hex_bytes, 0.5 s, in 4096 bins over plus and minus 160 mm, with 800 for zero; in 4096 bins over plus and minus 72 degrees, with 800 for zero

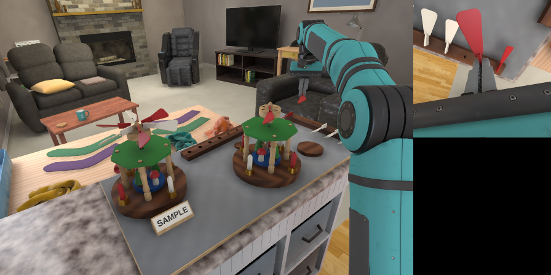R 370 315 912, 0 100 -1, -94 1 33, 3. Camera 1350, -3 48 88, 100 5 0

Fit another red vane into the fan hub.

AFF91D46981F80A43EFFF
